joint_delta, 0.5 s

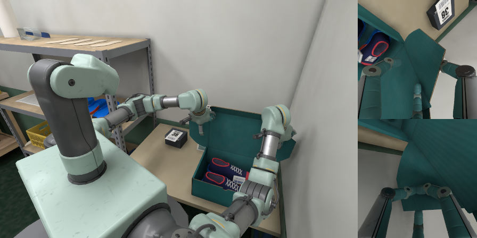R joints 61 2 -13 75 41 -116 38, 751 -186 302, 67 -7 -74, 74 21 64, 7, tips 0 -9 142, 7 -1 139, -13 12 143. L joints 84 26 -73 101 97 -133 25, 622 148 307, 56 21 -80, -10 98 18, 74, tips 0 47 147, 40 -23 147, -37 -21 147. Torso joints 491. Base. Camera -43 -304 800, 63 59 -51, 68 -74 -1

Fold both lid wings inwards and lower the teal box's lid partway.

R497428661556581334661522t500488504i514514509m494497505 L530455461506548472614502t500498499i500500501m494499500 T497 B500500500
